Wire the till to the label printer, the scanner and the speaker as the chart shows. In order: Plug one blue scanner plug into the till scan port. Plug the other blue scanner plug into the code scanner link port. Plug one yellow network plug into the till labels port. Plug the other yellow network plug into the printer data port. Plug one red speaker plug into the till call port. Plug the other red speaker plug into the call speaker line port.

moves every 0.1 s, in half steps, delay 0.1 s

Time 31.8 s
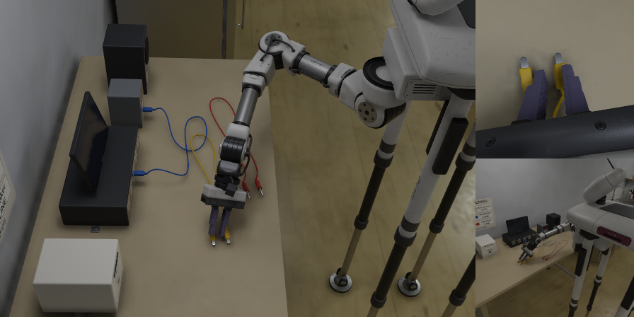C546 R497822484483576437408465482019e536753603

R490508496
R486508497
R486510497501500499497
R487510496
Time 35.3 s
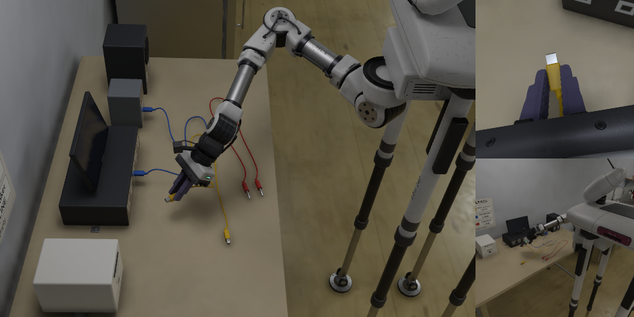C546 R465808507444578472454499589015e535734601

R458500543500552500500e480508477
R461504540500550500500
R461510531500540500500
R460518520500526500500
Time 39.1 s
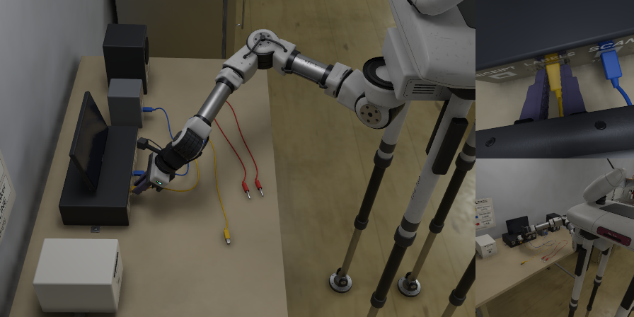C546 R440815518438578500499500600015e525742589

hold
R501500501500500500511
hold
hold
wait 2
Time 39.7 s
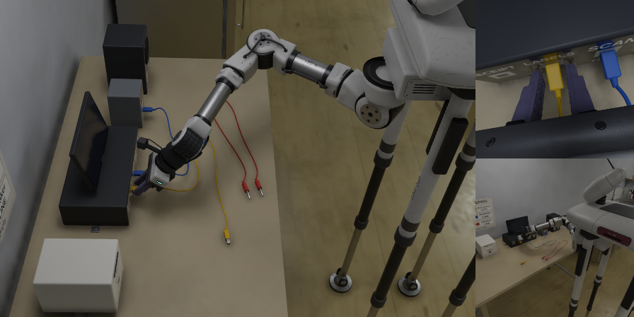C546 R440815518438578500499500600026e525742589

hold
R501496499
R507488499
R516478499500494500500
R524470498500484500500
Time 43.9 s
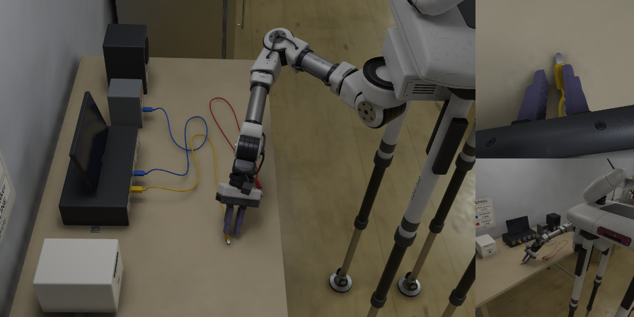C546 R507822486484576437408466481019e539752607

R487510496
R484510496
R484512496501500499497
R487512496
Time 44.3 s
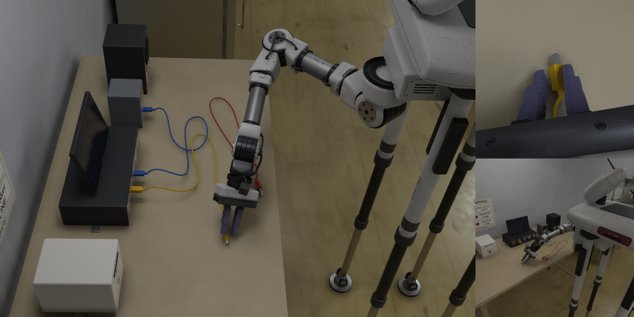C546 R504822485483576437408465481020e538753606

R492512497500500492500
R494506500497498483500
R496506501497498475500
R499508501500500469500
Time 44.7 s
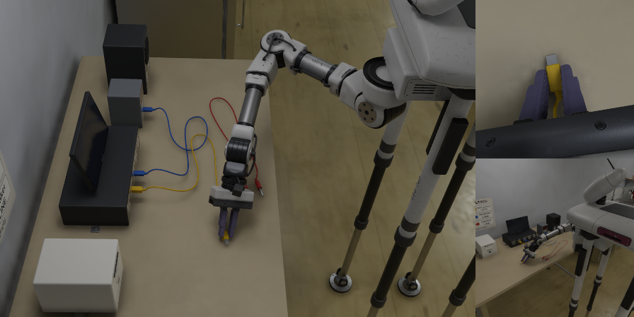C546 R504824485493577436405475481016e537753604

R500510500504500467500
R500512500507500467500
R500512500506500472492
R500510500504500484492
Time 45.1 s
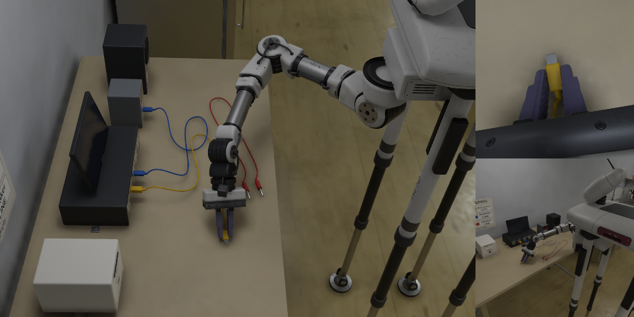C546 R504824485511578438402498480016e534756601

R500508500501500496492
hold
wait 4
R499498499
R496488496503504500500
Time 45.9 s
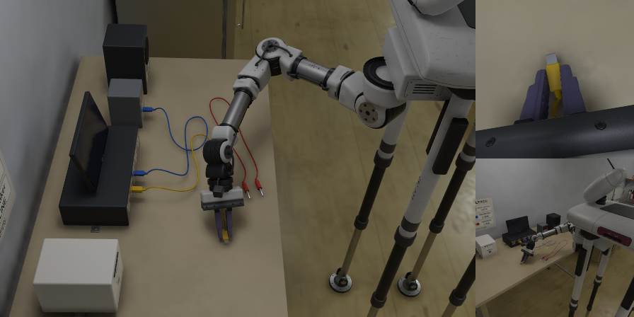C546 R504825485512578439402500480015e534757600

R489470489500512500500
R480456480500522500500
R467456470500536500500
R457460461500546500500
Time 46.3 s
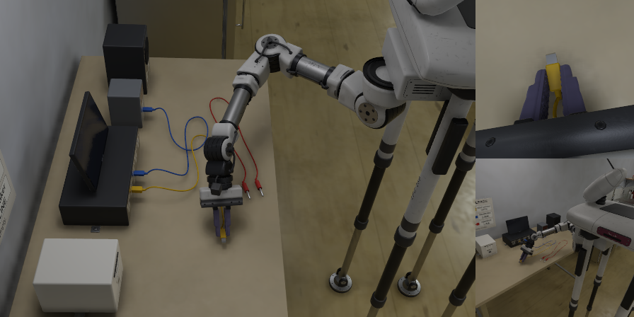C546 R500818482505579438400500492015e531748598

R453462456499552501500
R452464455499554501500
R452472455497554500500e474444446
R449480455499556499500e470482442
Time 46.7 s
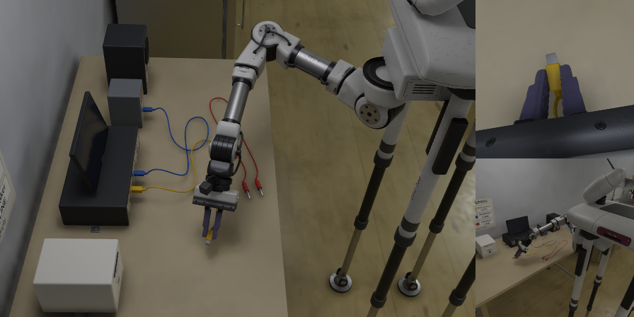C546 R491811473482579441404500529015e526733588

R447490454500556500500
R446494452499556501500
R445496454499556501500
R445496454499556501500
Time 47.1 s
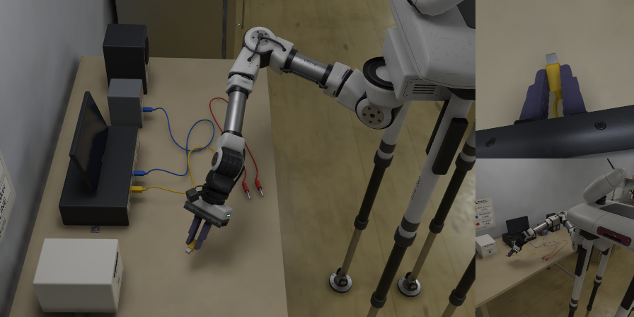C546 R479809464461578452423500563015e519737574

R446498455500556500500
R449498455500556500500e473518403
R450498456500556500500e478510394
R450500456500556500500
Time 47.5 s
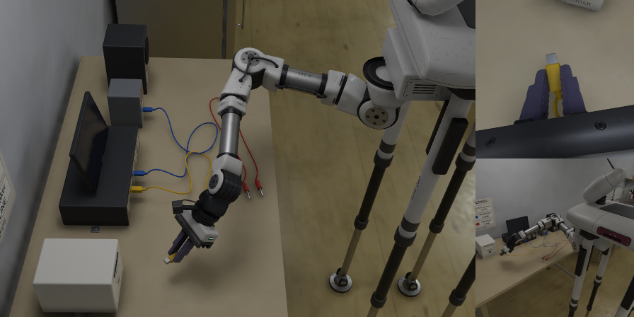C546 R468808454445578471453500588015e513741555

R450502459500554500500
R452504463500552500500
R455510472500540500500
R457520480500528500500
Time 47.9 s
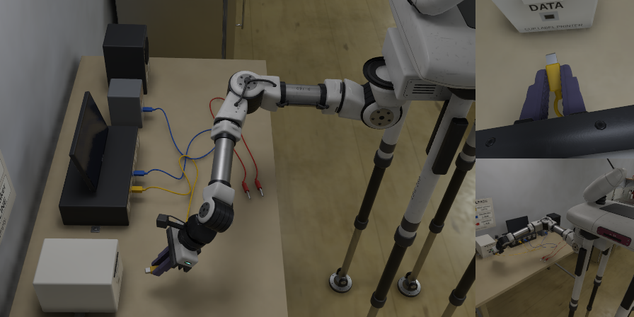C546 R458808445438578493489500599015e512744534

R458528492500516500500
R462532499
R470526502
R480516500
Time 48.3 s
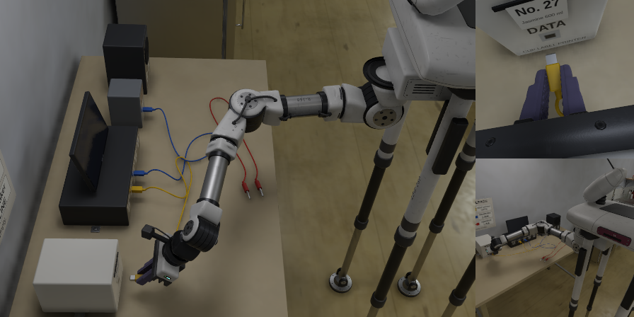C546 R449814444437578499498500600015e513749528

R492508500
hold
R500500500
hold
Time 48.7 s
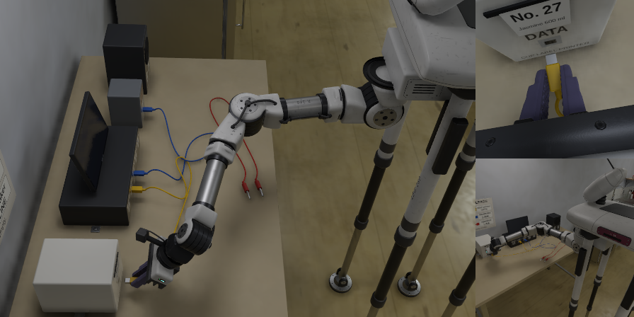C546 R447815443437578499498500600015e513750527

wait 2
R497500500
R493500501
R490500501
R490500501
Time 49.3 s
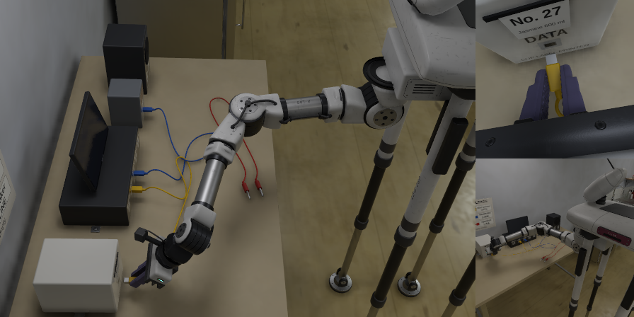C546 R446815444437578499498500600015e513750527

R489500500
R489500500500502500500
R489500500
R492500500
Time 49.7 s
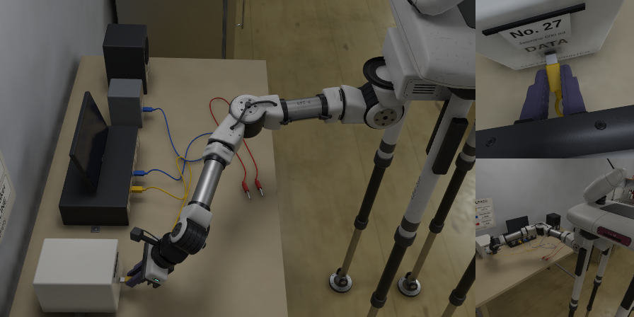C546 R444816444437578499499500600015e513750526

R489500500
R489500500
R489500500
R484500501
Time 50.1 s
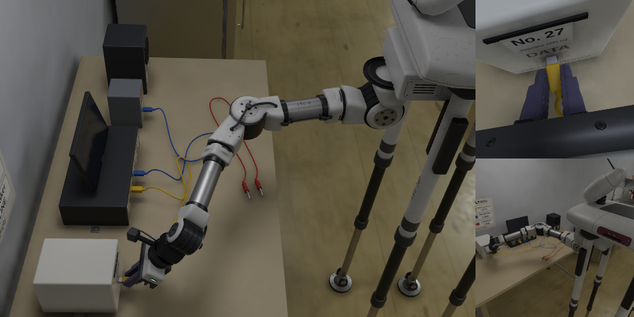C546 R442816444438578500499500600015e513751525

R483500500
R483500500
R480500500
R475500500
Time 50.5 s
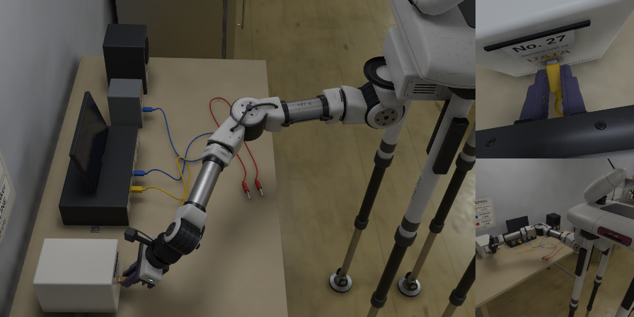C546 R441816444438579500499500600015e514751524

R477500500
hold
hold
R494500500
R503500500
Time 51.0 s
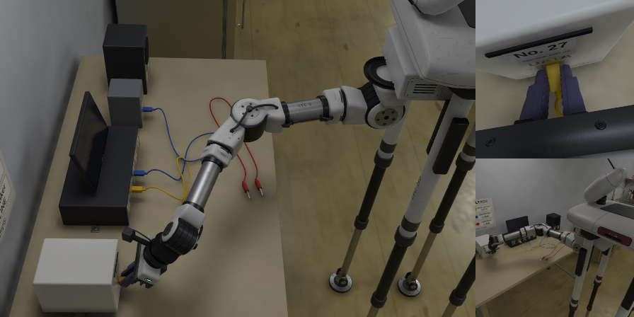C546 R440816444439579500499499600015e514751524

R506498500
hold
hold
R500498500
hold
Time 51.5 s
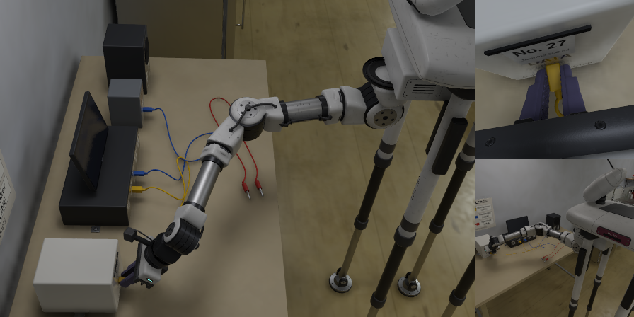C546 R440816444437578499499500600015e513751525

hold
hold
R500500500
hold
hold
hold
R500500500500500500511
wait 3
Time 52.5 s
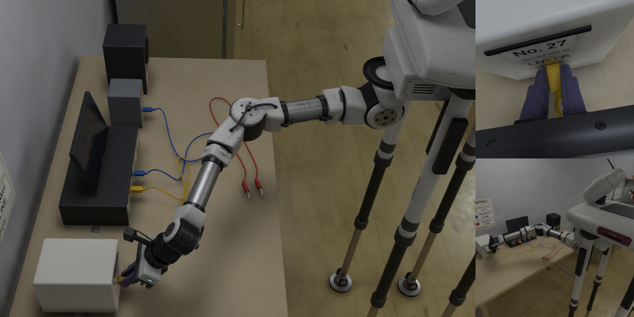C546 R440816444437578499499500600020e513751524

hold
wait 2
R506494500
R511484500500498500500
R525470503500490500500
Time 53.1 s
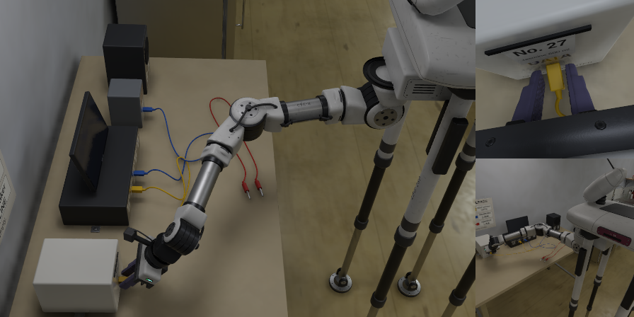C546 R441815444437578499499500600026e513750525

R540458508500480500500
R554458522500466500500
R564468544501454499500
R565482568501446499500
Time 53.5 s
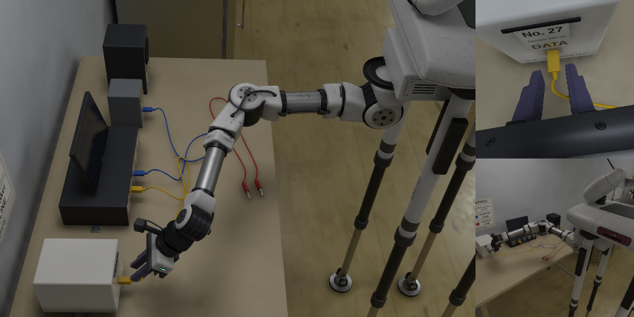C546 R450807447438578488481500598026e512743542

R564492583501442499500
R565500593501442499500
R567500594500442497500e546480647
R565500596500442497500e557476638
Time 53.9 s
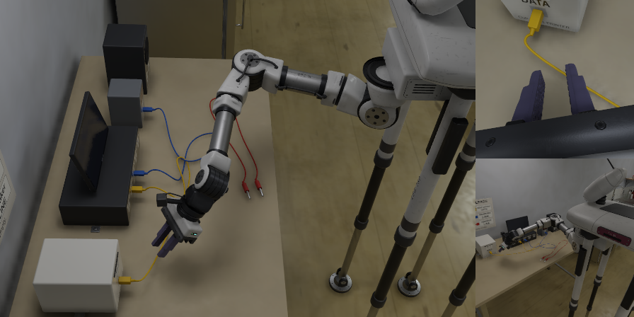C546 R464805464448578465443499582026e518739574

R567500597501442499500e566472624
R568502599501442499500
R568502599501442499500
R567500600501442499500
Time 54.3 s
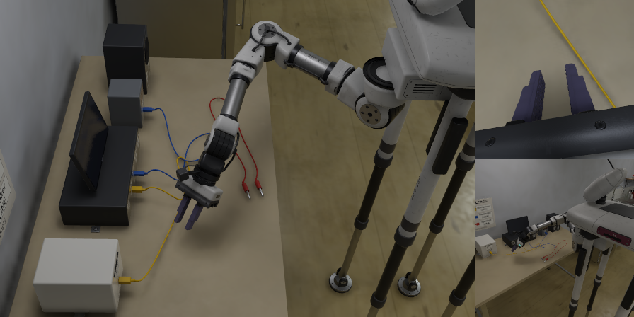C546 R479805484467579448415500553026e533734598

R567500600501442499500e581540592
R567500600501442499500e582566585
R570500600500440497500e579568570
R571502602500442497500
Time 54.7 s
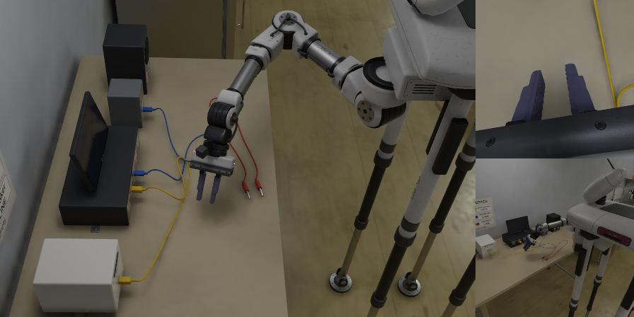C546 R493805505491580440401499514026e550744615

R570504600501444499500
R564514594501452499500
R556528586501466499500
R550542575500480497500
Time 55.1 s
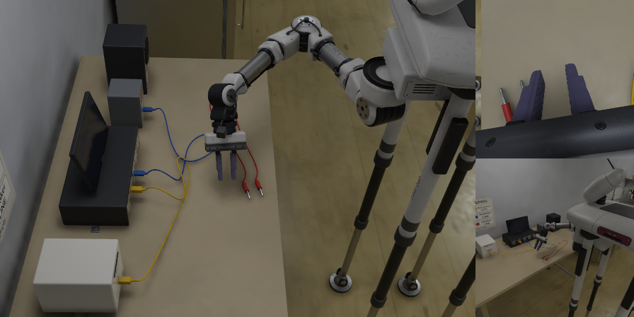C546 R507806525513580441402499478026e564752624

R544550563
R533546549
R523534534
R513518518
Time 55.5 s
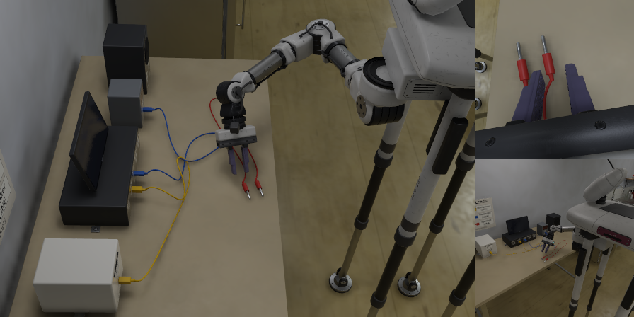C546 R515816537517580442404500473026e575757628

R504508507
hold
R500500500
hold
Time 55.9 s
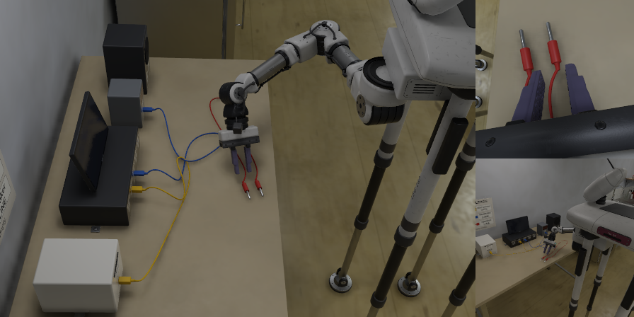C546 R516817538517580442404500472026e576757628

R503502492
R506508477500498500500
R507514465500496500500
R508518460500496500500
